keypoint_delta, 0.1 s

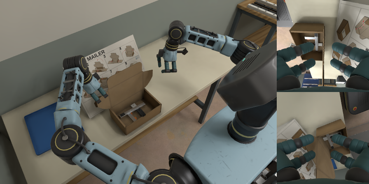R 114 714 758, -18 98 -10, 26 -5 -96, 29, tips 19 -22 109, 19 23 109, -19 23 109, -19 -23 109. L -191 713 599, 22 97 14, -61 2 79, 30, tips 19 23 110, 19 -23 109, -19 -22 109, -19 23 109. Base. Camera 1720, -1 75 66, 100 2 0

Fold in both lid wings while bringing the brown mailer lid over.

R464500517483496493506499492t500499500i500500500m500500500r500500500 L497500502497499507501500499t500501500i500500500m500500500r500500500 B500500500
